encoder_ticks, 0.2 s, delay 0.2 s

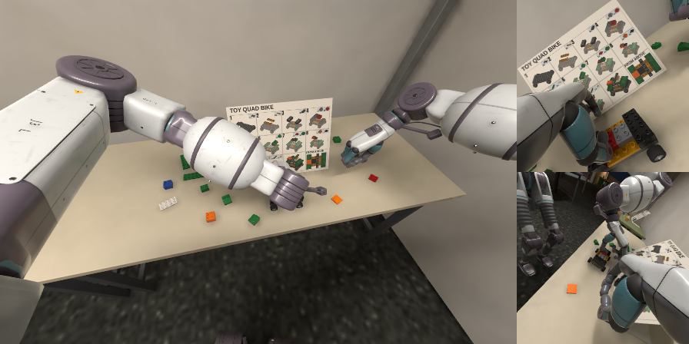R joints 117 59 -100 92 126 -70 -83, 680 -290 129, 1 0 -100, -27 96 0, 0, tips 23 50 131, 30 66 134, 9 55 83. L joints 117 23 -117 124 33 -92 124, 606 -29 55, 15 2 -99, -97 -20 -15, 20, tips 24 -31 130, 25 -88 136, 9 -55 93. Torso joints 418. Base. Head 6 51. Camera 216 8 605, 63 7 -77, 11 -99 0
3376,2719,907,3097,3480,1257,1102,0,23,50,131,30,66,134,9,55,83,3379,2306,719,3455,2418,1006,3458,20,24,-31,130,25,-88,136,9,-55,93,418,0,0,2048,2119,2625

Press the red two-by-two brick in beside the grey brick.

3377,2718,907,3094,3481,1255,1102,0,24,51,131,30,64,134,9,55,79,3373,2300,708,3452,2394,993,3467,27,25,-24,137,25,-89,135,9,-55,92,417,0,0,2048,2119,2625
